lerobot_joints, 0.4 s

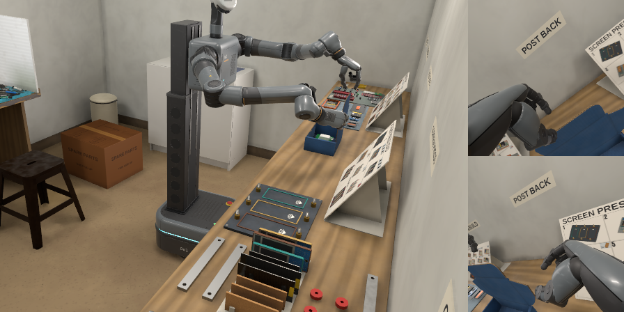R joints 44 66 -31 79 118 -44 22, 709 -273 1034, 5 86 -50, 100 -5 1, 18, tips 17 22 123, 26 70 125, 6 44 75, -13 40 67. L joints 84 27 -57 75 45 -80 58, 725 -30 1125, 13 -1 -99, -99 5 -13, 17, tips 17 -23 124, 26 -69 125, 6 -44 75, -13 -40 67. Torso joints 632. Base. Camera 802 -1878 1574, -28 86 -43, 94 34 7
{"right_j1.pos": 43.7, "right_j2.pos": 65.6, "right_j3.pos": -31.4, "right_j4.pos": 78.5, "right_j5.pos": 117.9, "right_j6.pos": -44.1, "right_j7.pos": 22.0, "right_grip.pos": 19, "right_thumb_x.pos": 16.9, "right_thumb_y.pos": 22.4, "right_thumb_z.pos": 123.4, "right_index_x.pos": 25.6, "right_index_y.pos": 70.0, "right_index_z.pos": 124.7, "right_middle_x.pos": 5.6, "right_middle_y.pos": 43.9, "right_middle_z.pos": 75.3, "right_ring_x.pos": -13.1, "right_ring_y.pos": 40.2, "right_ring_z.pos": 66.9, "left_j1.pos": 84.3, "left_j2.pos": 26.8, "left_j3.pos": -56.8, "left_j4.pos": 74.7, "left_j5.pos": 45.3, "left_j6.pos": -80.2, "left_j7.pos": 58.5, "left_grip.pos": 17, "left_thumb_x.pos": 17.1, "left_thumb_y.pos": -23.0, "left_thumb_z.pos": 123.6, "left_index_x.pos": 25.5, "left_index_y.pos": -68.9, "left_index_z.pos": 125.0, "left_middle_x.pos": 5.6, "left_middle_y.pos": -43.7, "left_middle_z.pos": 74.9, "left_ring_x.pos": -13.1, "left_ring_y.pos": -40.2, "left_ring_z.pos": 67.0, "t1.pos": 632.4, "forward.pos": 0.0, "left.pos": 0.0, "turn_left.pos": 0.0}

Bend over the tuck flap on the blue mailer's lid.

{"right_j1.pos": 43.7, "right_j2.pos": 65.7, "right_j3.pos": -31.4, "right_j4.pos": 78.7, "right_j5.pos": 117.9, "right_j6.pos": -44.0, "right_j7.pos": 22.1, "right_grip.pos": 19, "right_thumb_x.pos": 17.0, "right_thumb_y.pos": 22.5, "right_thumb_z.pos": 123.6, "right_index_x.pos": 25.6, "right_index_y.pos": 70.2, "right_index_z.pos": 124.7, "right_middle_x.pos": 5.6, "right_middle_y.pos": 43.2, "right_middle_z.pos": 74.9, "right_ring_x.pos": -13.1, "right_ring_y.pos": 40.2, "right_ring_z.pos": 66.2, "left_j1.pos": 81.0, "left_j2.pos": 27.0, "left_j3.pos": -59.6, "left_j4.pos": 76.0, "left_j5.pos": 44.9, "left_j6.pos": -77.9, "left_j7.pos": 60.5, "left_grip.pos": 9, "left_thumb_x.pos": 17.1, "left_thumb_y.pos": -29.0, "left_thumb_z.pos": 123.6, "left_index_x.pos": 25.5, "left_index_y.pos": -63.7, "left_index_z.pos": 125.0, "left_middle_x.pos": 5.6, "left_middle_y.pos": -43.7, "left_middle_z.pos": 75.1, "left_ring_x.pos": -13.1, "left_ring_y.pos": -40.3, "left_ring_z.pos": 67.4, "t1.pos": 631.9, "forward.pos": 0.0, "left.pos": 0.0, "turn_left.pos": 0.0}
